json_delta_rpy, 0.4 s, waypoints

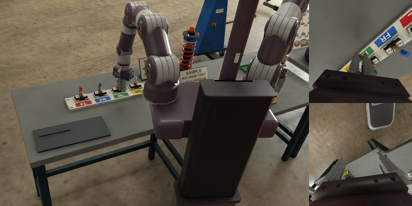R 269 -366 229, 0 0 -100, 0 100 0, 94. L 471 301 84, -1 1 -100, 56 83 0, 13. Base. Camera -859 378 1013, 78 -15 -60, -12 -99 9

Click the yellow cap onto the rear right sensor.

{"right": {"position": {"x": 0.0, "y": 0.1, "z": 0.0}, "rotation": {"roll": 0.1, "pitch": 0.0, "yaw": 0.0}}, "left": {"position": {"x": 82.8, "y": -57.9, "z": 24.7}, "rotation": {"roll": -0.2, "pitch": -0.1, "yaw": 21.2}, "grip": 0.00}, "base": {"forward": -0.1, "left": -0.7, "turn_left": 0.0}}
